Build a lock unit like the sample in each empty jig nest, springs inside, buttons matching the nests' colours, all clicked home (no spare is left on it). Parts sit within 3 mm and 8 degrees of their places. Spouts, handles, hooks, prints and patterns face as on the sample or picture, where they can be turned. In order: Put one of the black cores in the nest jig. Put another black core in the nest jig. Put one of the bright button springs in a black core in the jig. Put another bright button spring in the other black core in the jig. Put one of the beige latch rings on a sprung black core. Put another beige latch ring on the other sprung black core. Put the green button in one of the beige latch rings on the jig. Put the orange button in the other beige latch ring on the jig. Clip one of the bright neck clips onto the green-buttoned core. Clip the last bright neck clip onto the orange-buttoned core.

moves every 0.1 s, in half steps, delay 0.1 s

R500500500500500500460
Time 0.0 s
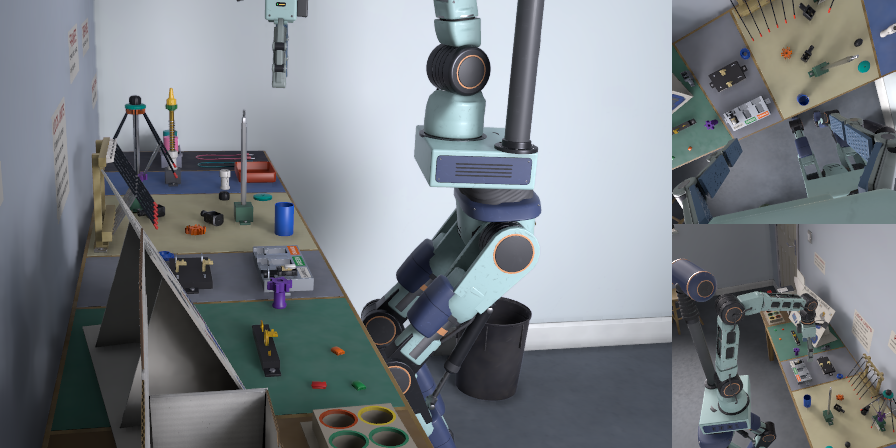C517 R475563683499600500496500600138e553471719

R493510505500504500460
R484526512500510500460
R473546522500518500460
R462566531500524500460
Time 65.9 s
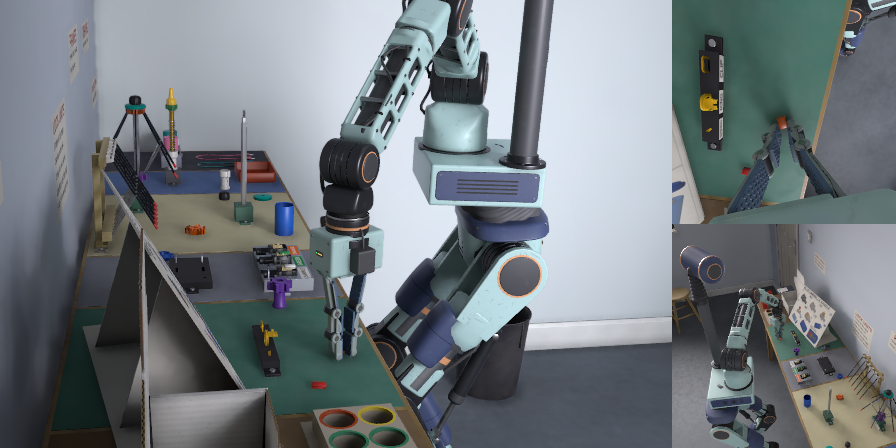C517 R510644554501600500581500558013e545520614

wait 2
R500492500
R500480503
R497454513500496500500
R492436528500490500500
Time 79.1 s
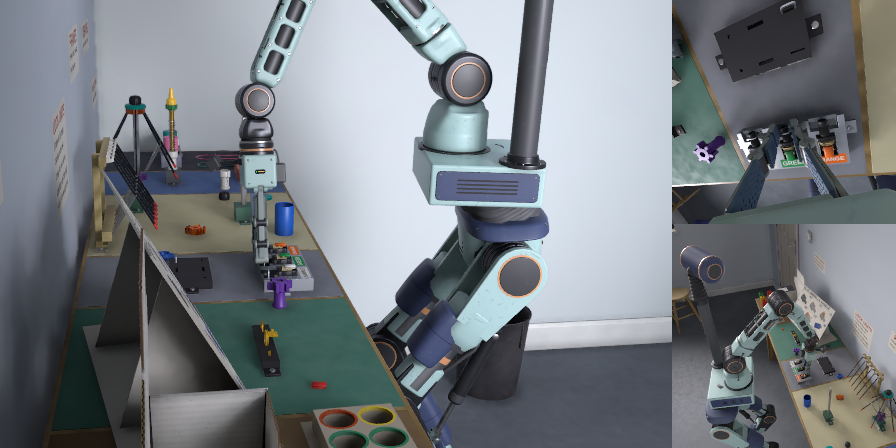C517 R470637638506598481480520596021e505494679

hold
R499498504
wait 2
R500488503
R500480503
R502484501504500498503
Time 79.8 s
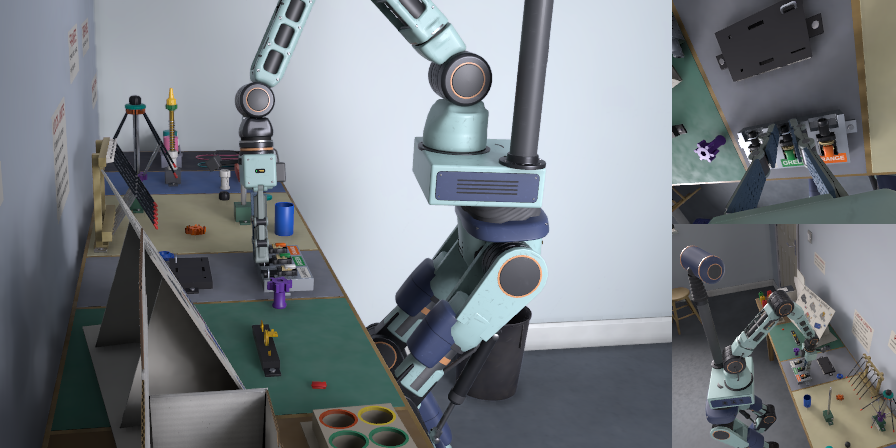C517 R470636639506598481480520596021e505494680

R503494503
R502500501501498498500
hold
hold
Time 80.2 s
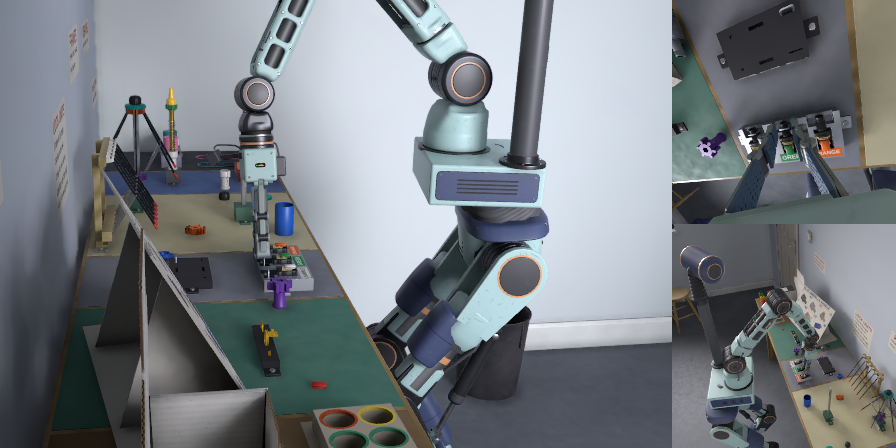C517 R471634639507598483480518596024e507492679

R501500498500500500484
hold
hold
hold
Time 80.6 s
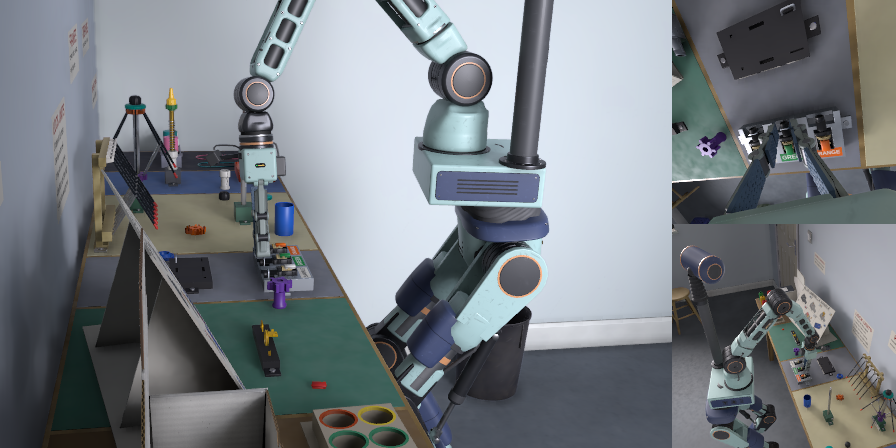C517 R471634639507598483480518596018e507492679

R500502500
R500510500
R500520500
R500524500
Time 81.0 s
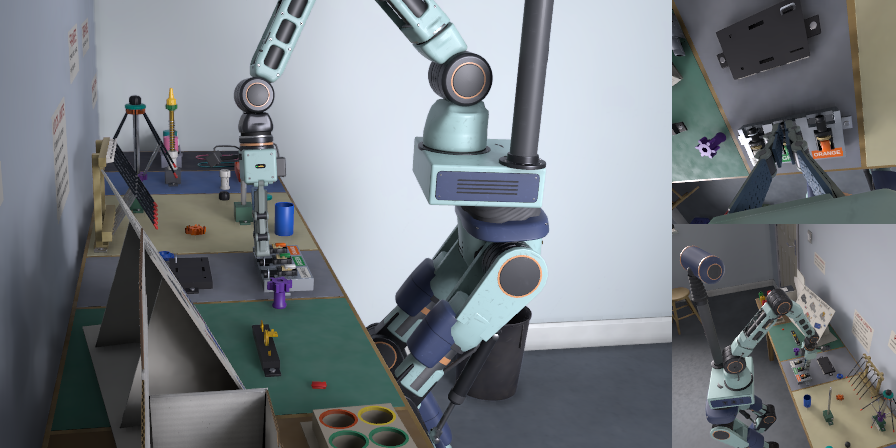C517 R471635639507598483480518596007e506493679

R501532498
R501532498501500498500
hold
hold
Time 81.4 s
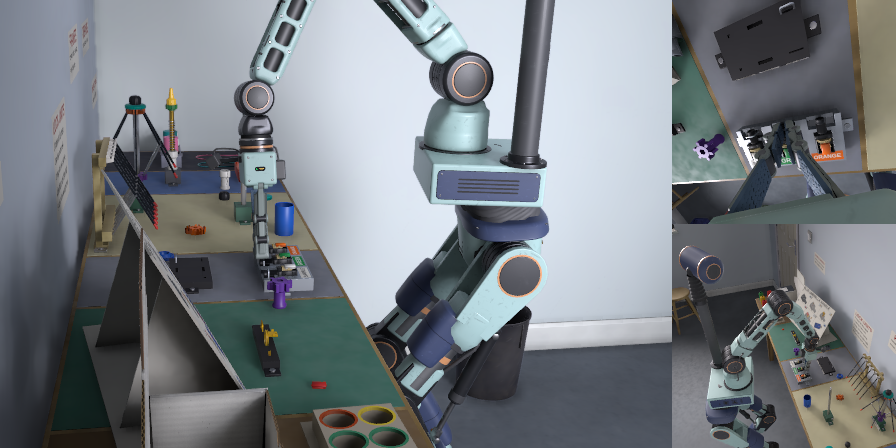C517 R471636639507598482480519596007e505494679

R503526500
R503514500
R503500500
R501494498
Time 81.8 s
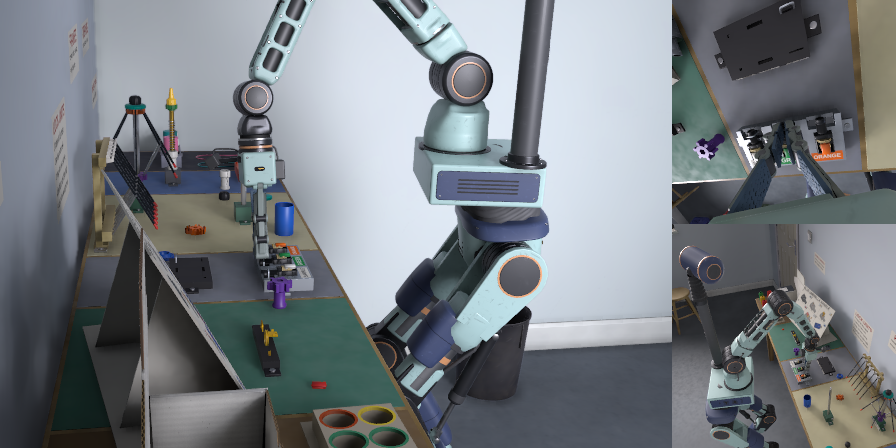C517 R471636639508598483480519596007e505494679

R501490498500500500504
R500488500
R500490500
R500494500
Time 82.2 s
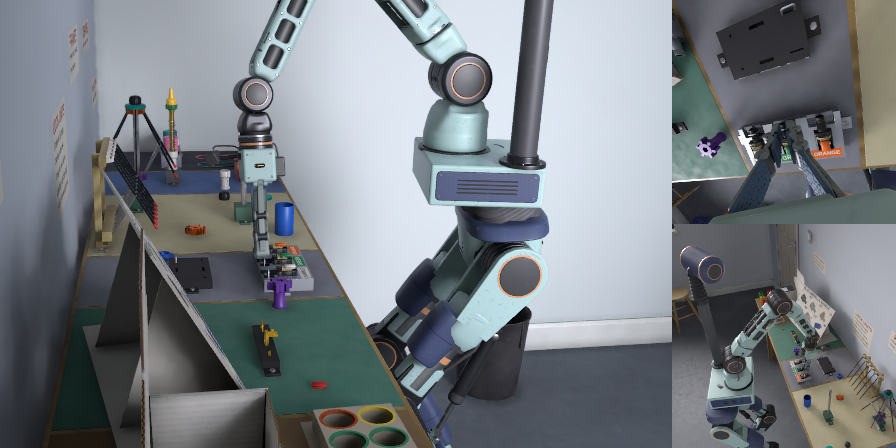C517 R471634639508598483480518596011e507492679

hold
hold
hold
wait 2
R480490501503500503520
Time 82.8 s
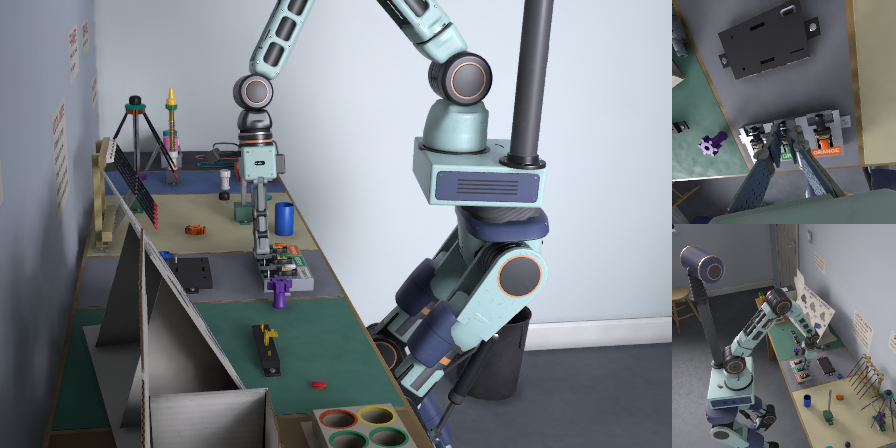C517 R471633639508598483480518596011e507492679

R456482502506500502500
R425486504507500504500
R400494506512502505500
R390498505513502506500
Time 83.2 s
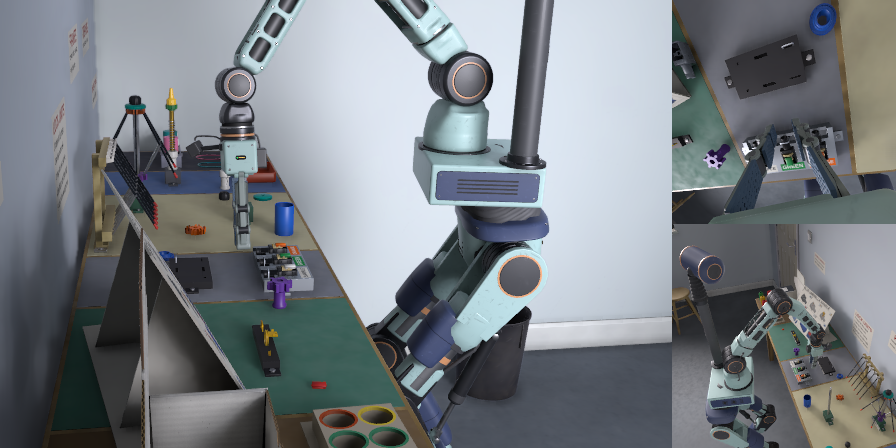C517 R459630640506599488480513597031e506493677

R393502505512500508500
R397506506512500508500
R410512504510500506500
R439520503506500505500
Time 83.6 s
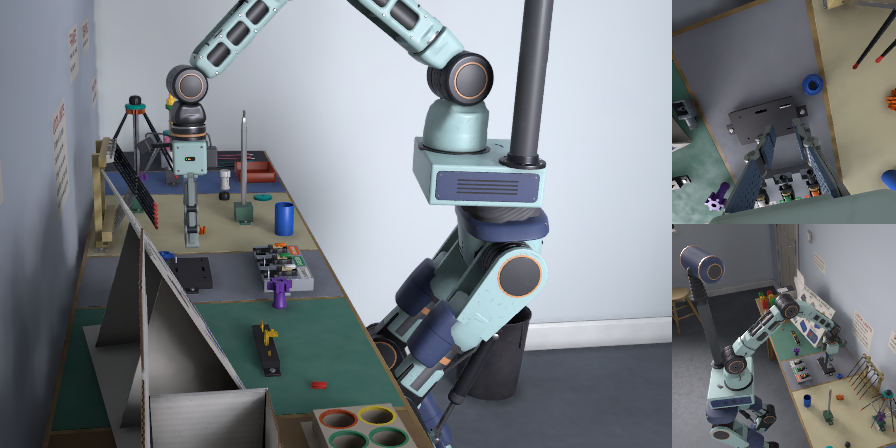C517 R435631641502600497480503598031e498504671

R470524501505500504500
R489518501
R498510499
R500502500499500502500
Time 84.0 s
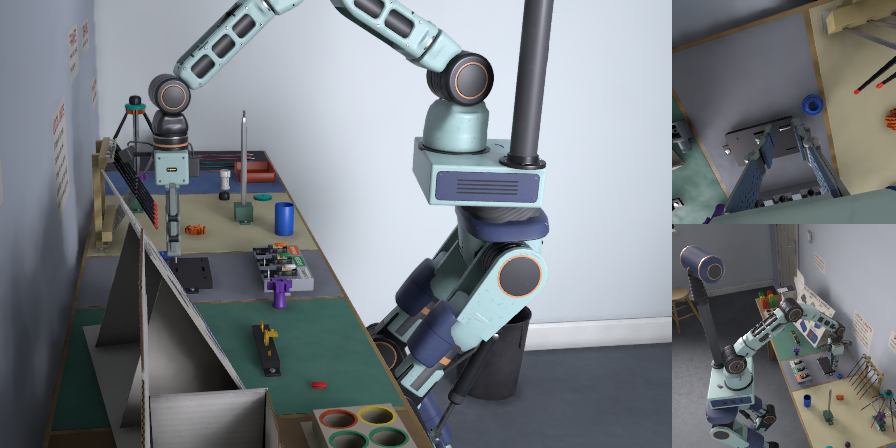C517 R429635642500600500480500598031e494511668

hold
hold
R502500501
hold
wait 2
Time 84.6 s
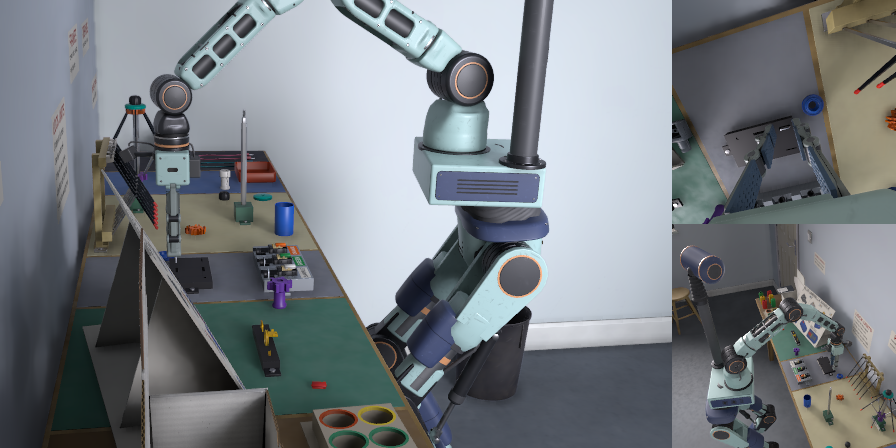C517 R429635642500600500480500598031e494511668

R500508500
R500516500
R500518500
R500514500
hold
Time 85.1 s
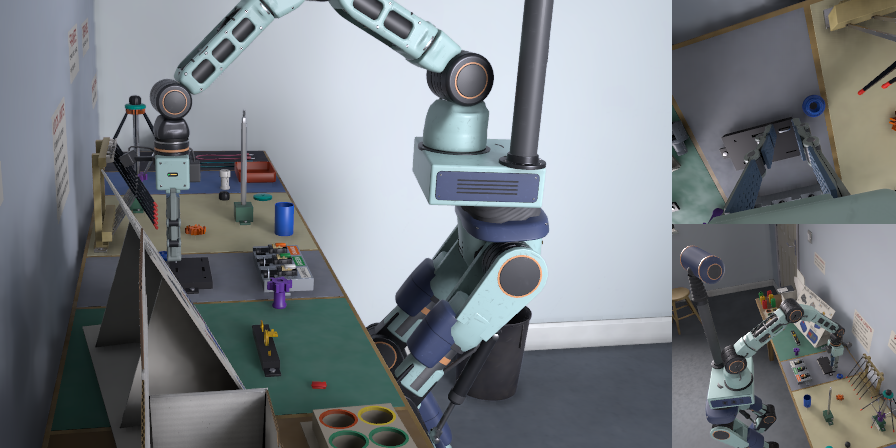C517 R429638642500600500480500598031e493512668

hold
R500500500500500500479
hold
hold
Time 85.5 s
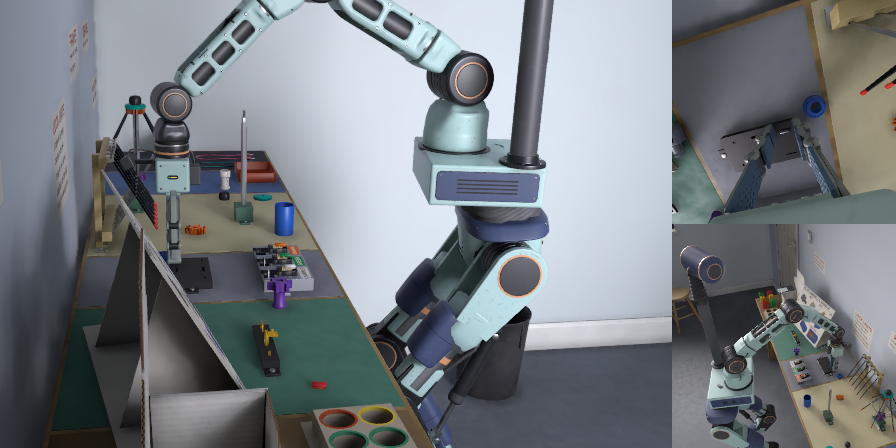C517 R429639642500600500480500598031e493513668

hold
hold
hold
hold
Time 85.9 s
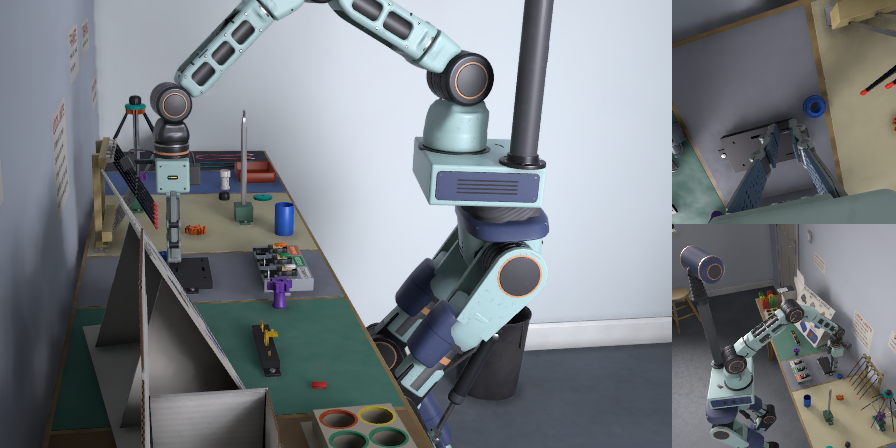C517 R429639642500600500480500598019e492513668

hold
R500486500
R504470501
R523452507
R549446514
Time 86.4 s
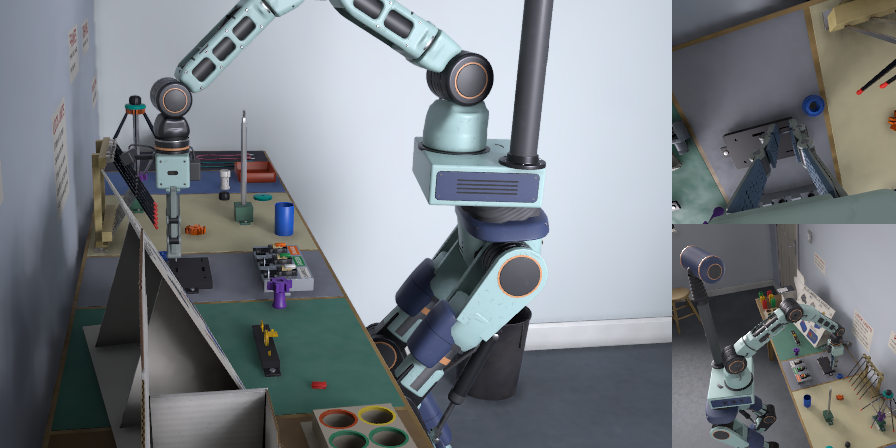C517 R429636642500600500480500598019e494511668

R575462523
R593486527
R599500530
R599500530
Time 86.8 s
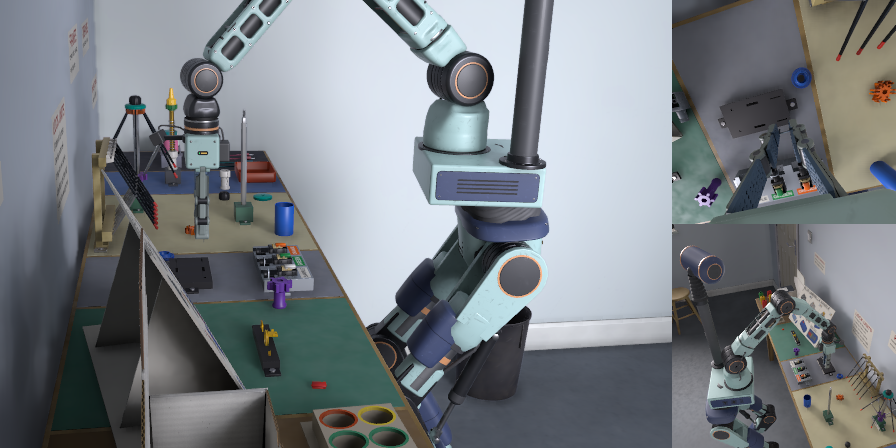C517 R444628646499600499480500598019e504497672

R593504527
R580510524
R551516515
R526520507
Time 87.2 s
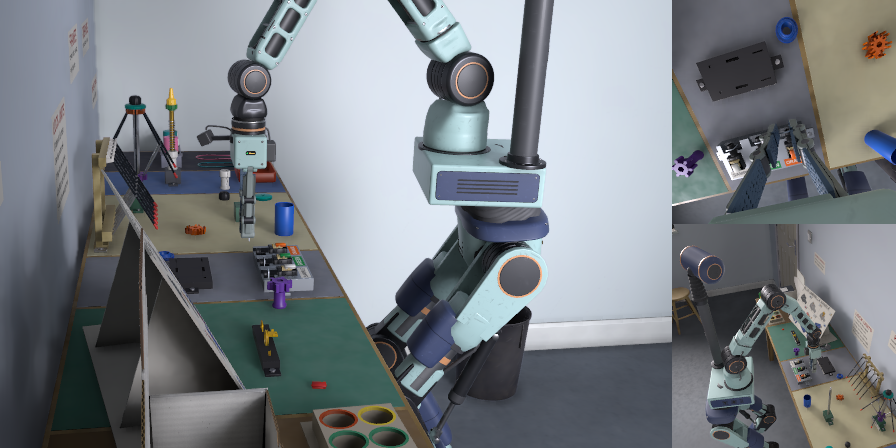C517 R465629652499600499480500598019e513488674

R510516504
R503510500
R500504500
hold
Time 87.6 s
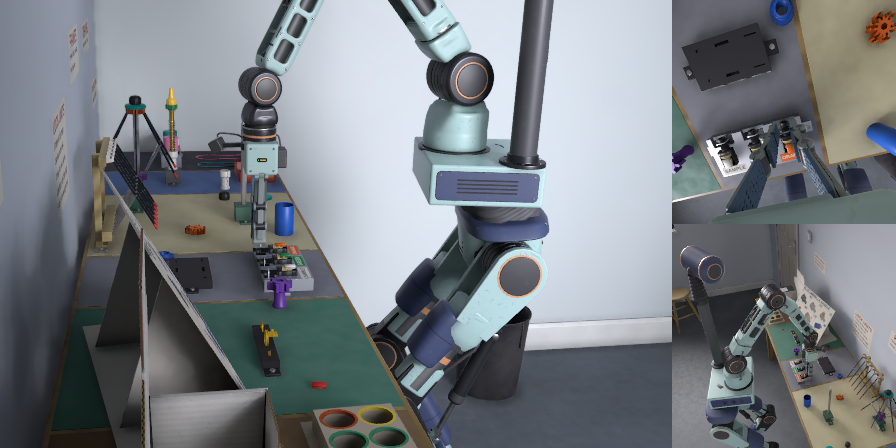C517 R468632653500600500479500598019e513489674

hold
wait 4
R500504500
R500510500
R500518500
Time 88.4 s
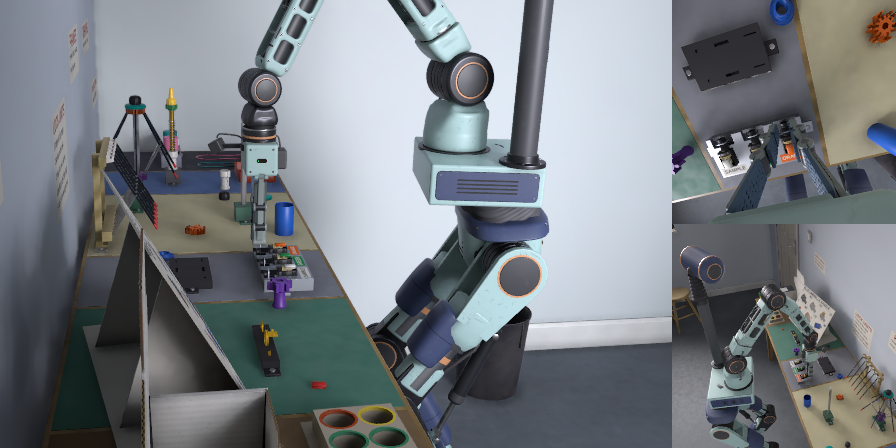C517 R468633653500600500479500598019e512489674

R500522500
R500520500
R500516500
R500514500
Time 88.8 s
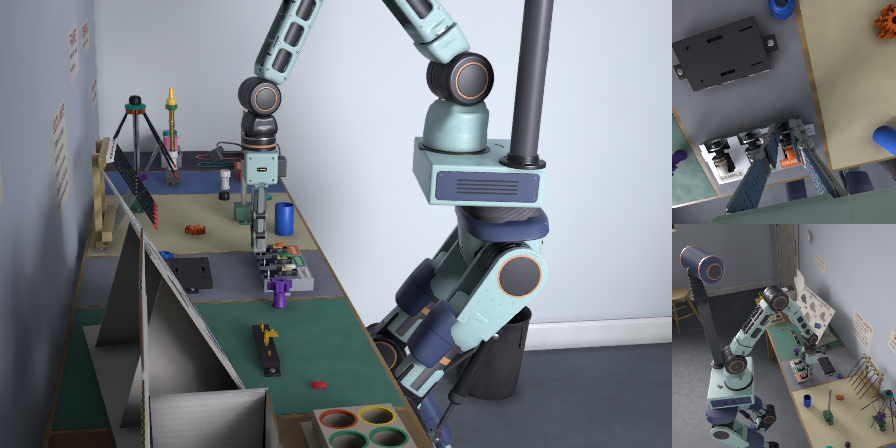C517 R468637653500600500480500598019e510491672

R500518500
R500520500
hold
hold
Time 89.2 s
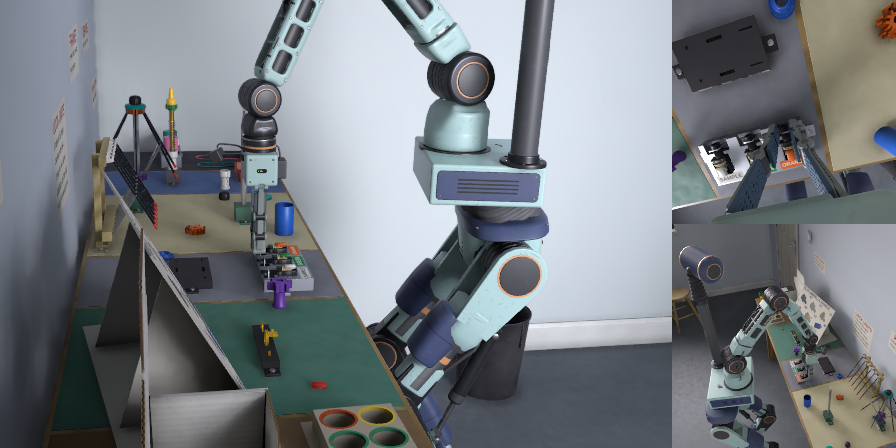C517 R468637653500600500479500598019e509492672

R500510500500500500510
R500502500500500500505
hold
hold
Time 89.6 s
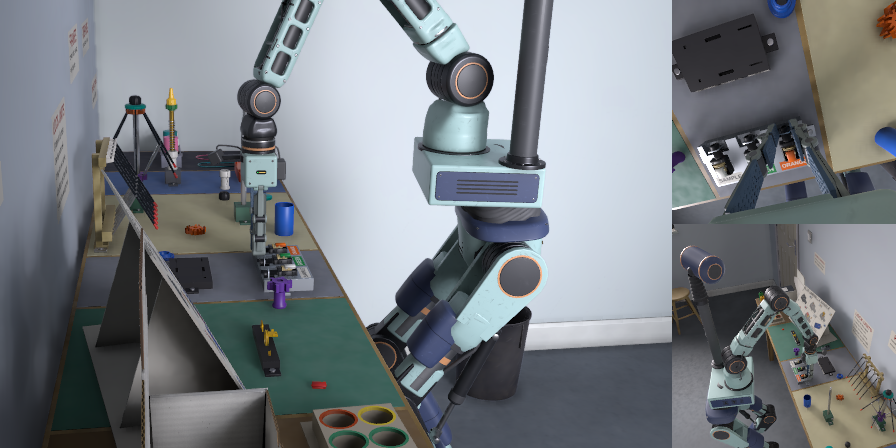C517 R468638653500600500479500598025e509492672

R500498500
hold
hold
hold
R501480498
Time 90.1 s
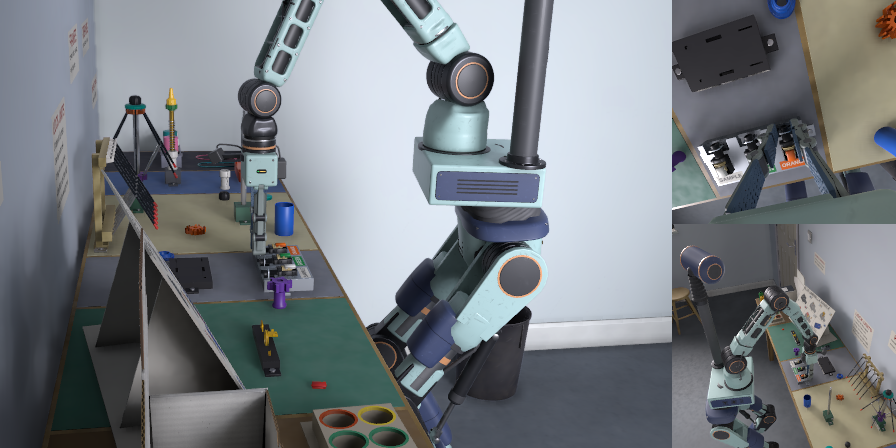C517 R468637653500600500479500598024e509492672

R504458495
R513446482
R521448470
R521462470
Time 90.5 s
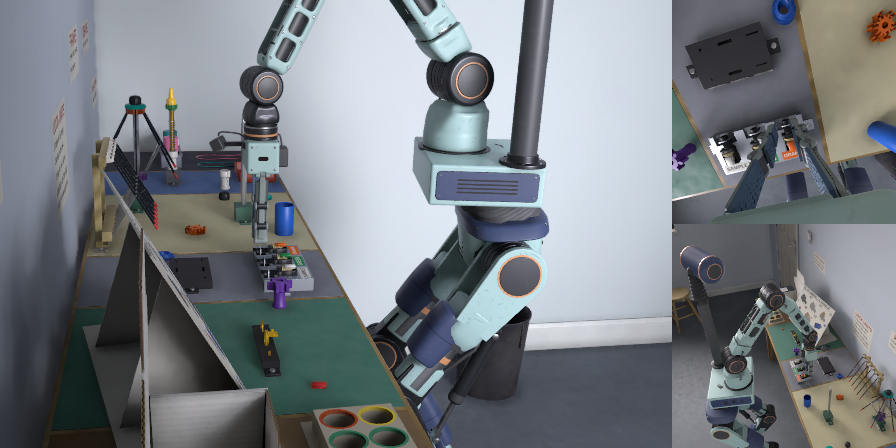C517 R469630651500600499479501598024e515487673

R514476478500500500540
R508490488498500499540
R503498497498500499540
R499500502501500498533
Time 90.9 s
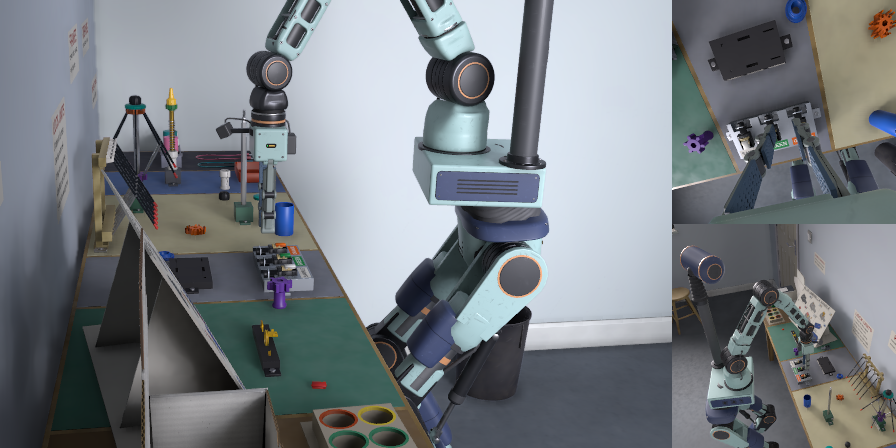C517 R473624646500600499479501598037e520484673

hold
R500500500500500500500
hold
hold
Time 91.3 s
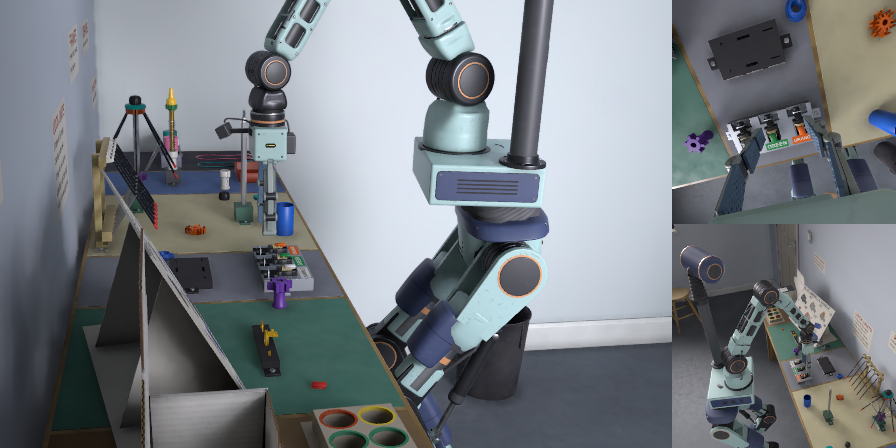C517 R473624646500600500479500598069e520484673

hold
hold
hold
hold
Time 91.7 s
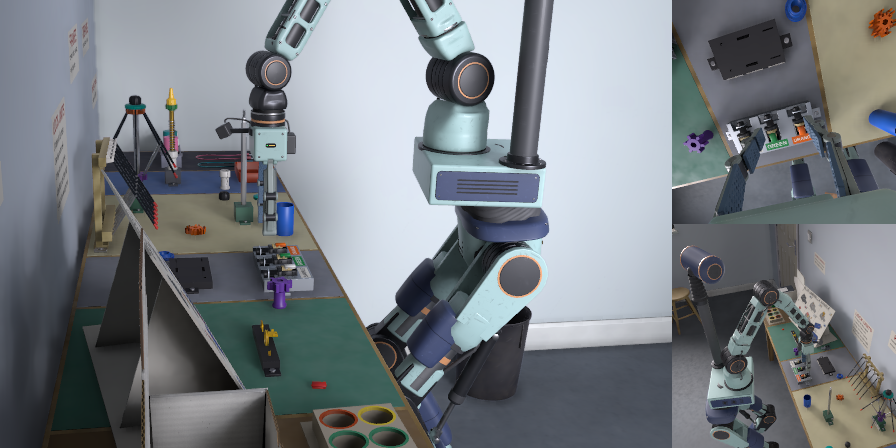C517 R473624646500600500479500598069e520484673

hold
hold
hold
hold
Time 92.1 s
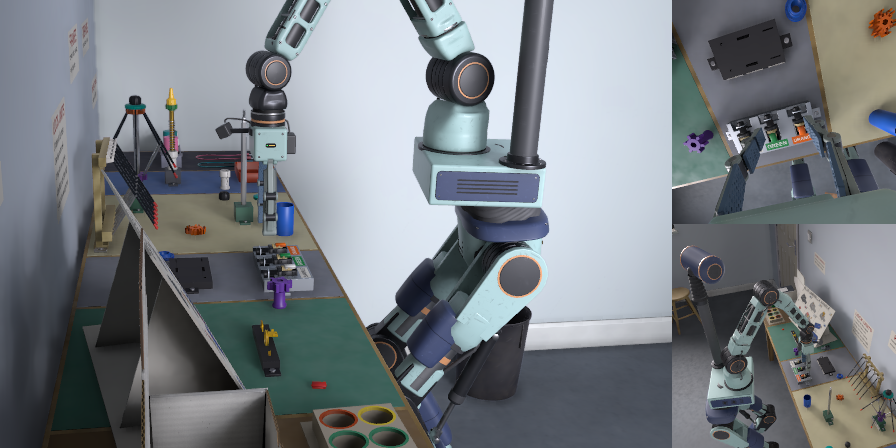C517 R473624646500600500479500598069e520484673

done
